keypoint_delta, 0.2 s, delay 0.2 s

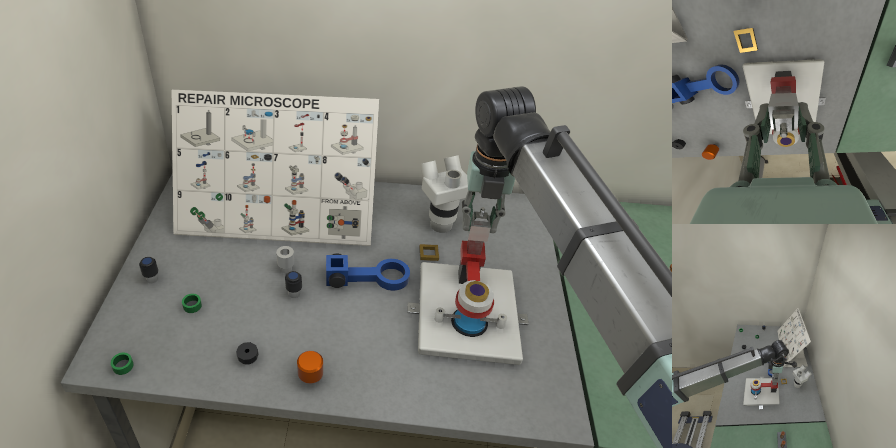R 262 723 801, 0 100 0, 99 0 -13, 33. Base. Camera 891, 0 67 74, 100 -1 0

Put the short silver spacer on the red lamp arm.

R500538500510500499490500501 B500500500
